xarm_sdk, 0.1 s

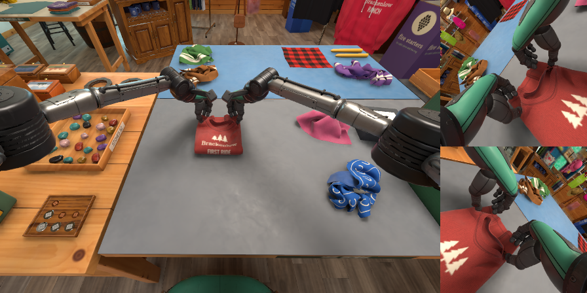R 667 -58 41, 0 0 -100, 90 45 -1, 26, tips 15 26 125, 21 67 125, 4 67 125, -13 68 122, -28 69 109. L 669 61 43, 0 0 -100, -90 44 0, 26, tips 15 -26 124, 21 -67 125, 4 -67 125, -12 -68 122, -28 -70 109. Base. Head 0 43. Camera 133 0 499, 65 0 -76, 0 -100 0
right.set_servo_cartesian([666.7, -58.2, 40.7, -179.7, 0.0, 116.4])
right.set_gripper_position(232)
right.move_thumb(15.0, 26.0, 124.7)
right.move_index(20.7, 67.2, 125.4)
right.move_middle(3.8, 67.3, 125.3)
right.move_ring(-12.6, 67.9, 121.6)
right.move_little(-27.5, 69.4, 108.9)
left.set_servo_cartesian([669.0, 60.7, 42.7, -179.9, 0.0, -116.1])
left.set_gripper_position(232)
left.move_thumb(15.4, -25.9, 124.2)
left.move_index(20.9, -67.1, 125.2)
left.move_middle(3.9, -67.2, 125.3)
left.move_ring(-12.5, -67.8, 121.8)
left.move_little(-27.9, -69.8, 108.9)
base.move(0.0, 0.0, 0.0)
head.move(-0.1, 42.9)

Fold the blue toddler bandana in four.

right.set_servo_cartesian([680.0, -58.2, 40.3, -179.8, 0.0, 116.4])
right.set_gripper_position(230)
right.move_thumb(15.2, 26.0, 124.9)
right.move_index(20.7, 67.5, 125.5)
right.move_middle(3.7, 67.4, 125.4)
right.move_ring(-12.7, 68.2, 121.6)
right.move_little(-27.5, 69.8, 108.9)
left.set_servo_cartesian([682.3, 60.7, 43.2, -179.7, 0.0, -116.1])
left.set_gripper_position(234)
left.move_thumb(15.4, -26.0, 124.2)
left.move_index(20.9, -67.0, 125.2)
left.move_middle(3.5, -67.9, 125.0)
left.move_ring(-12.7, -67.5, 121.8)
left.move_little(-27.8, -69.9, 108.9)
base.move(-0.1, 0.0, 0.0)
